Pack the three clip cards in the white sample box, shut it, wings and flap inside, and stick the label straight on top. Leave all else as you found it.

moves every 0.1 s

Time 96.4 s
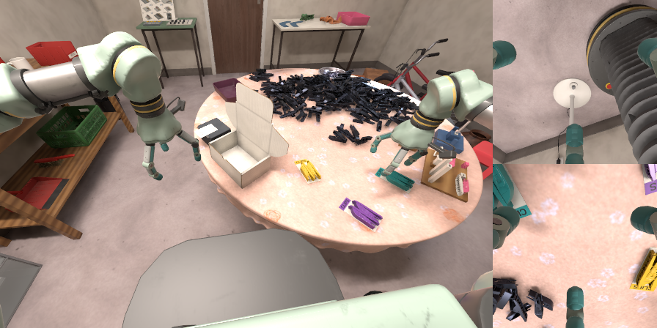C548 R618604348503600502401503514100t500442647i550529647m450529647e633549278 L448584333500600500599500513105t500563647i551470647m449470647e387532298 E492548

R558527515502507499500 Lt500496500i496503500m504503500
R556528514502507499500 Lt500497500i496503500m504503500
R554528514502506499500 Lt500497500i496503500m504503500
R550527513502506499500 Lt500496500i496502500m504502500
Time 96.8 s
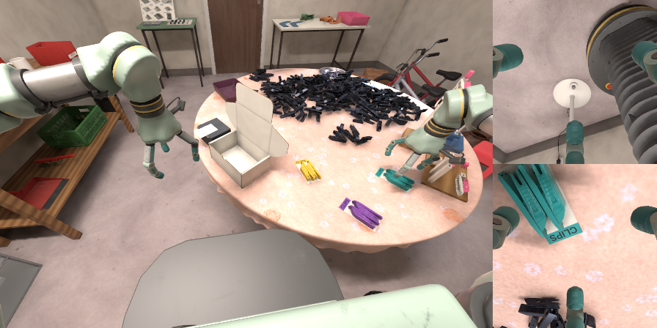C548 R638615353504600503402503522100t500442647i550529647m450529647e631552280 L448584333500600500599500513095t500559647i547473647m453473647e387532298 E492548

R544523510502505499500 Lt500496500i496502500m504502500
R534519508 Lt500496500i496502500m504502500
R520511505 Lt500496500i496503500m504502500
Lt500496500i496503500m504503500
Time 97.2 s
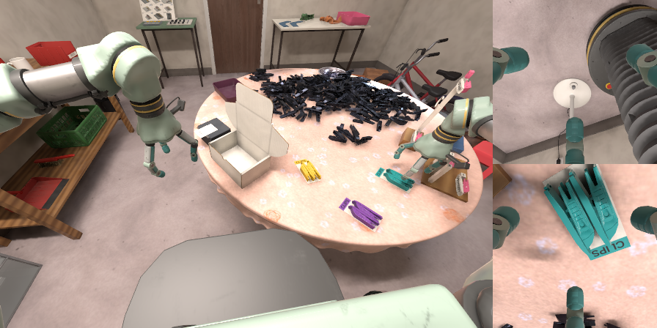C548 R651622356504600504404503526100t500442647i550529647m450529647e628555286 L448584333500600500599500513085t500554647i543475647m457475647e386532298 E492548

R501499500 Lt500496500i496503500m504503500
Lt500496500i496502500m504503500
Lt500495500i495502500m504502500
Lt500495500i495502500m505502500
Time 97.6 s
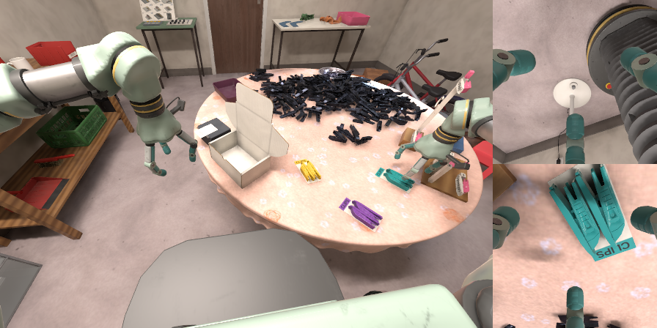C548 R652623357505600505404503526100t500442647i550529647m450529647e628555287 L448584333500600500599500513075t500549647i538478647m462478647e387532298 E492548

Lt500495500i495502500m505502500
R498497498 L499498498t500495500i496503500m505503500
R498496498 Lt500495500i496503500m505503500
R498496498 Lt500495500i495503500m505503500
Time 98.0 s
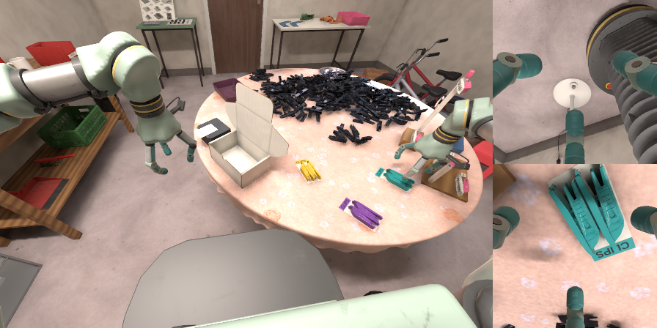C548 R652622356505600505404503526100t500442647i550529647m450529647e628555286 L448584333500600500599500513063t500543647i533481647m467481647e386532298 E492548

Lt500495500i495503500m505503500
Lt500494500i495503500m505503500
Lt500494500i495503500m505503500
Lt500494500i495503500m505503500
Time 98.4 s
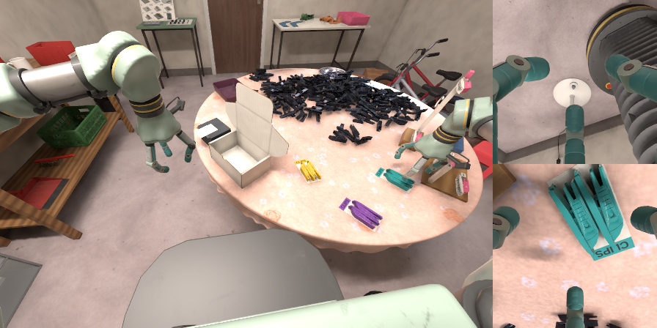C548 R652622356505600505404503526100t500442647i550529647m450529647e628555286 L447584333500600500599500513050t500536647i527484647m473484647e386532298 E492548

Lt500494500i495503500m505503500
Lt500494500i495503500m505503500
Lt500494500i495503500m505503500
Lt500494500i495503500m505503500
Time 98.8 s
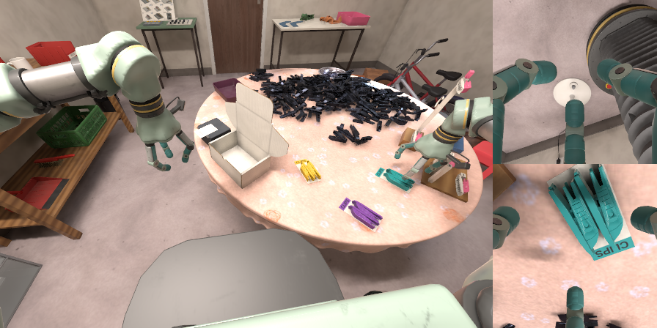C548 R652622356505600505404503526100t500442647i550529647m450529647e628555286 L447584333500600500599500513036t500529647i522488647m479487647e386532298 E492548

Lt500494500i495503500m505503500
R499500499t500502500 Lt500494500i495503500m505503500
R499510498t500506500i495497500m505497500 Lt500494500i495503500m505503500
R498520498t500501500i498499500m502499500 Lt500494500i495503500m505503500
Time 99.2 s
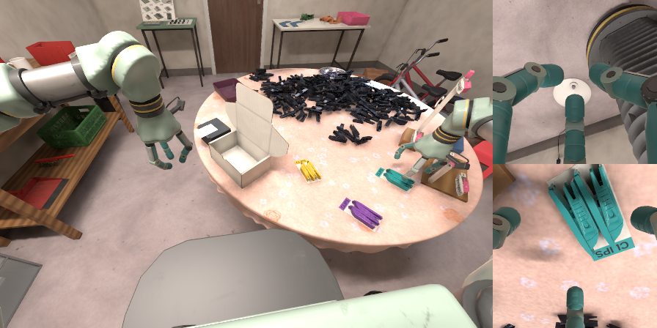C548 R652623357505600505404503526098t500444647i550529647m450529647e628556286 L448584333500600500599500513023t500521647i516491647m484491647e386532298 E492548

R499526498t500505500i493496500m507496500 Lt500494500i495503500m505503500
R499525499t500498500i501500500m499500500 Lt500494500i495503500m505503500
R499523499 Lt500494500i495503500m504503500
R499520499 Lt500494500
